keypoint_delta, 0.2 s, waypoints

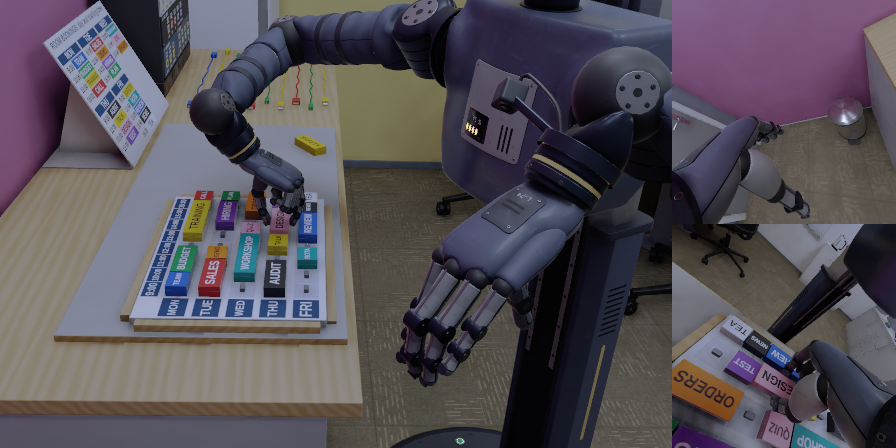R -77 585 1143, 0 100 0, 100 0 2, 15, tips 15 26 124, 15 68 126, 7 45 62, -10 43 56, -22 41 51. L 122 361 505, 0 100 0, 88 0 48, 96, tips 15 12 123, 21 -106 124, 4 -106 125, -13 -107 122, -28 -104 102. Base. Camera 638, 1 46 89, 100 -3 0

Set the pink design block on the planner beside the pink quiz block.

R500508500514500500485500500t501513496i502486497m500500500r500500500l501499501 L499500500 B500500500
